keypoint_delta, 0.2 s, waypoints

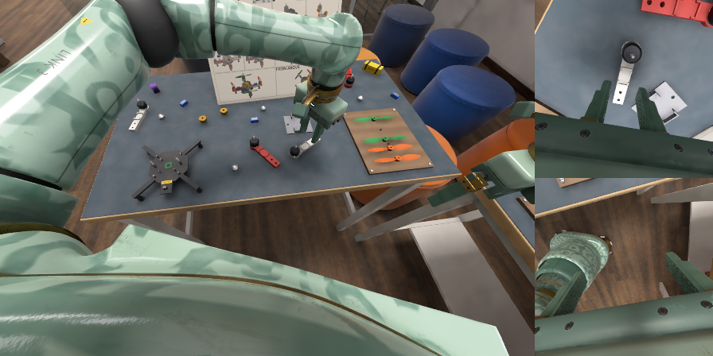R 380 317 131, -1 100 -1, 99 1 13, 110. L 114 368 335, 0 100 1, -62 -1 79, 35. Base. Head 14 62. Camera 434, 0 88 47, 100 0 0

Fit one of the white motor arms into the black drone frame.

R500500500499499500499500500 L496540499500500498500500498 B500500500
